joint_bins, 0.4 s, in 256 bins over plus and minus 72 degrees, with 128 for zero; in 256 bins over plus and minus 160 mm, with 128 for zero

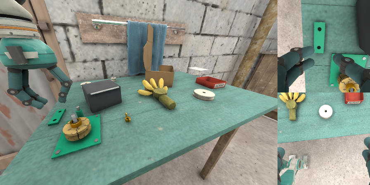R joints -52 76 118 138 118 -92 120, 262 -397 328, 42 1 -91, 5 -100 1, 126, tips 0 -75 146, 12 74 147, -12 74 147. L joints 89 60 -60 113 -98 93 -13, 465 153 73, 1 0 -100, 10 -99 0, 30, tips 0 24 146, 12 -23 147, -12 -23 147. Torso joints 395. Base. Head -15 26. Camera 186 -24 202, 87 -24 -43, -26 -97 0

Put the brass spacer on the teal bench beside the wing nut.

128 128 128 128 128 128 128 255 128 128 128 128 128 128 128 128 128 134 117 128 143 131 135 154 63 128 129 128 128 128 128 128 128 128 128 128 128 128 128 128
